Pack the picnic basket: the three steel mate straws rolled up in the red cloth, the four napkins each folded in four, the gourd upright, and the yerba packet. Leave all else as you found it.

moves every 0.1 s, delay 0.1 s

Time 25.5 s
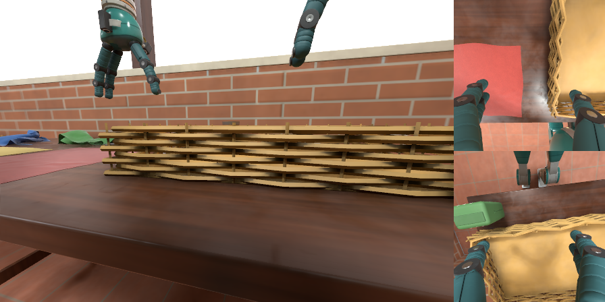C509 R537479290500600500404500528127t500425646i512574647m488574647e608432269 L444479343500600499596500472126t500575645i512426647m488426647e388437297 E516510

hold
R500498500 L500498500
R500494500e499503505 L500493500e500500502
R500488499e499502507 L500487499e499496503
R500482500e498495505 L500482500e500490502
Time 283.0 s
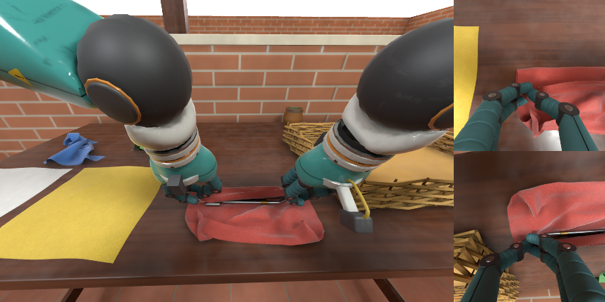C528 R537555306502591541400500504000t500495643i512503644m488506645e608482274 L486555308502591541600500496000t500505643i512497644m488492646e414477286 E500529

R500504498497501500500 L501505497497500501500
R500503498498500500500 L500504498498500500500
R500502499499500500500
hold
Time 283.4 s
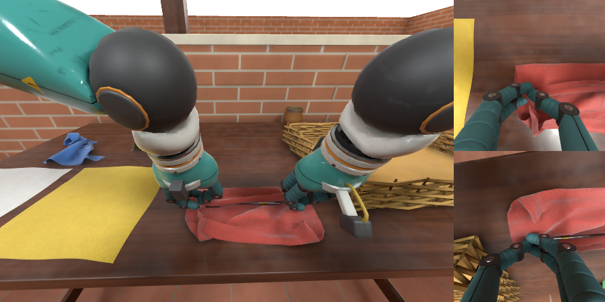C528 R537557305502593538400500504000t500495643i512503644m488506645e607483274 L486557307501593538600500496000t500505643i512497644m488492646e414479286 E500529

hold
hold
R501501499t500507497i500498499m500494498 L499501500t500493497i500503499m500508497
R502501498t500501499i500502500m500499499 L497501499499500500500t500500499i500498500m500503499
R504497498497499500500t500487502i500514502m500511501 L494498499496500500500t500513502i500486502m500491501
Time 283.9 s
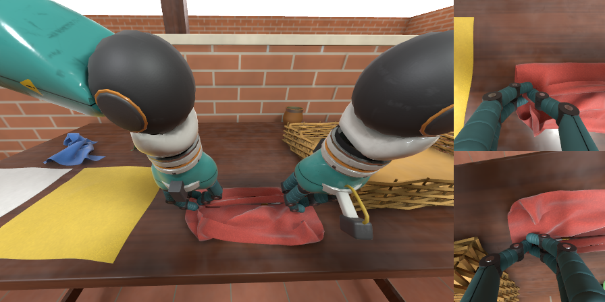C528 R537558305502593537400500504000t500495643i512504644m488506645e607483274 L486558307502593537600500496000t500505644i512497644m488492646e414479286 E500529

R505492500494499501500t500491502i500508502m500506501 L493493500494500500500t500508502i500491502m500495501
R504488501492500501500t500485502i500514502m500513501e503483500 L496488501493500500500t500515502i500486502m500487501
R502486500492500500500t500494501i500505501m500505501 L498486501492500501500t500505501i500495501m500495500
R500485499491500500500t500490500i500510500m500510500 L499485500491500501500t500510500i500490500m500491500
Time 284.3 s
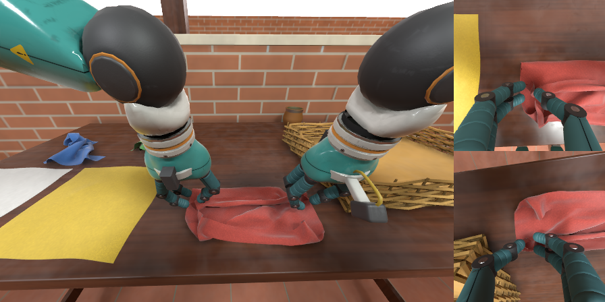C528 R539554304501596529400500504017t500482645i512516647m488516646e609479273 L483554306501596529600500496017t500518646i512484647m488483647e412476285 E500529

R499487497489500500500t500497500i500504500m500504500 L500486497489500501500t500503500i500496500m500497500
R498487495488500501500t500495500i500506500m500506500 L500487494489500500500t500506500i500494500m500494500
R497489492489500501500t500497500i500504500m500504500 L501489492490500500500t500503500
R497491490491500500500t500497500 L500491490490500501500t500503500i500497500
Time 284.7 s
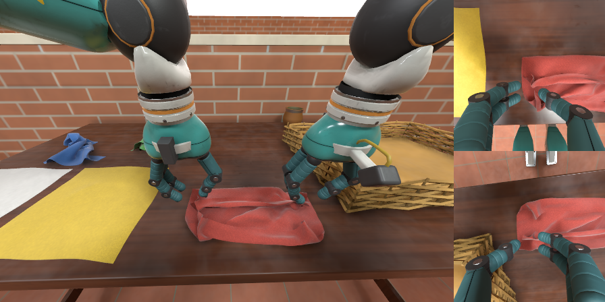C528 R538548302500599513400499504030t500476646i512523647m488523647e608473274 L483548304501599513600500496030t500524646i512477647m488477647e411471286 E500529

R497492489492500500500t500498500 L501492489491500501500i500498500m500498500
R497494491493500500500 L501494491493500500500
R498497493495500500500 L501497493495500500500
L500498497
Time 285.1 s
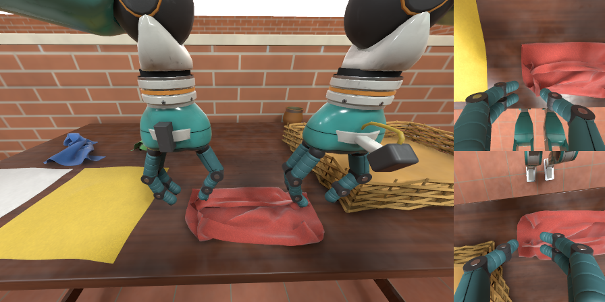C528 R537545298500600502400500504034t500474646i512525647m488525647e607472275 L484545300500600501600500496034t500526646i512475647m488475647e412470286 E500529

R499499499499500500500
hold
R500500500
R500501500 L500501500t500499500i500501500m500501500
R499503498 L502504501
